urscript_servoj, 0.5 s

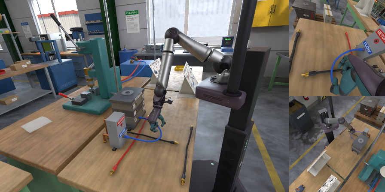R joints -30 60 31 108 -46 5 11, 233 395 77, -24 -21 -95, 12 96 -24, 19, tips 17 23 107, 17 71 108, 6 43 74, -10 40 66, -21 40 59. Torso joints 860. Base. Camera -277 968 664, 67 -61 -42, -69 -72 -6
servoj([-0.5186, 1.0469, 0.5359, 1.8816, -0.8030, 0.0869, 0.1958])
rq_move(206)
set_thumb([0.017, 0.023, 0.107])
set_index([0.017, 0.071, 0.108])
set_middle([0.006, 0.043, 0.074])
set_ring([-0.010, 0.040, 0.066])
set_little([-0.021, 0.040, 0.059])
set_torso([0.860])
set_base([0.000, 0.000, 0.0000])

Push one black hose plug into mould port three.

servoj([-0.1794, 1.4530, 0.8913, 1.8580, -1.0285, 0.3015, -0.3806])
rq_move(205)
set_index([0.016, 0.071, 0.108])
set_ring([-0.010, 0.041, 0.066])
